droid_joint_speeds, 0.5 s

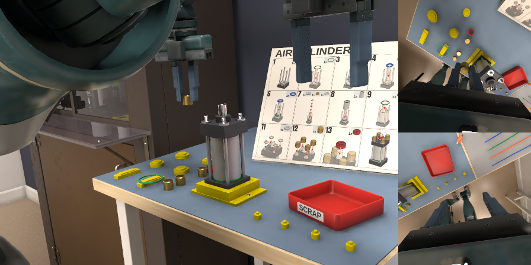R joints 127 61 -114 123 -71 88 -108, 364 -249 250, 1 -1 -100, -24 -97 0, 82. L joints 94 37 -89 102 -86 93 -90, 452 134 193, 0 0 -100, 41 -91 0, 20. Torso joints 413. Base. Camera -113 -530 310, 65 73 -22, 73 -68 -8

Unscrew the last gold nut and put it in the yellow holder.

[0.00, 0.00, 0.00, 0.00, 0.00, 0.00, 0.00, 0.25, -0.41, 0.02, -0.20, -0.07, -0.41, -0.38, -0.72, 0.87, 0.001, 0.000, 0.000, 0.000]
